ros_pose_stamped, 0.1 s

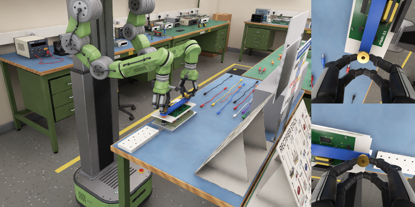R 413 -64 905, 0 0 -100, 20 -98 0, 23, tips 18 -19 146, 18 20 146, -18 5 140, -18 -5 140. L 427 178 905, 0 0 -100, -97 -24 0, 23, tips 19 19 146, 18 -19 146, -18 -5 140, -18 5 140. Base. Camera 1042 -1012 1472, -52 74 -43, 81 58 3
right_pose: {position: {x: 0.4132, y: -0.0638, z: 0.9052}, orientation: {x: 0.995, y: 0.101, z: -0.002, w: 0.000}}
right_gripper: {position: 0.0226}
right_thumb: {thumb_x: 0.0181, thumb_y: -0.0190, thumb_z: 0.1458}
right_index: {index_x: 0.0184, index_y: 0.0196, index_z: 0.1457}
right_middle: {middle_x: -0.0184, middle_y: 0.0048, middle_z: 0.1404}
right_ring: {ring_x: -0.0184, ring_y: -0.0055, ring_z: 0.1402}
left_pose: {position: {x: 0.4273, y: 0.1781, z: 0.9047}, orientation: {x: 0.787, y: -0.618, z: 0.000, w: 0.001}}
left_gripper: {position: 0.0226}
left_thumb: {thumb_x: 0.0187, thumb_y: 0.0191, thumb_z: 0.1459}
left_index: {index_x: 0.0184, index_y: -0.0195, index_z: 0.1458}
left_middle: {middle_x: -0.0184, middle_y: -0.0054, middle_z: 0.1402}
left_ring: {ring_x: -0.0184, ring_y: 0.0049, ring_z: 0.1404}
base: {forward: 0.0000, left: 0.0000, turn_left: 0.000}

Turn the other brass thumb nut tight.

right_pose: {position: {x: 0.4137, y: -0.0595, z: 0.9057}, orientation: {x: 1.000, y: -0.021, z: -0.003, w: 0.000}}
right_gripper: {position: 0.0073}
right_thumb: {thumb_x: 0.0181, thumb_y: 0.0078, thumb_z: 0.1329}
right_index: {index_x: 0.0184, index_y: -0.0182, index_z: 0.1258}
right_middle: {middle_x: -0.0184, middle_y: -0.0153, middle_z: 0.1286}
right_ring: {ring_x: -0.0184, ring_y: 0.0153, ring_z: 0.1284}
left_pose: {position: {x: 0.4311, y: 0.1778, z: 0.9051}, orientation: {x: 0.705, y: -0.709, z: 0.000, w: 0.001}}
left_gripper: {position: 0.0074}
left_thumb: {thumb_x: 0.0186, thumb_y: -0.0084, thumb_z: 0.1332}
left_index: {index_x: 0.0184, index_y: 0.0175, index_z: 0.1260}
left_middle: {middle_x: -0.0184, middle_y: 0.0163, middle_z: 0.1286}
left_ring: {ring_x: -0.0184, ring_y: -0.0166, ring_z: 0.1287}
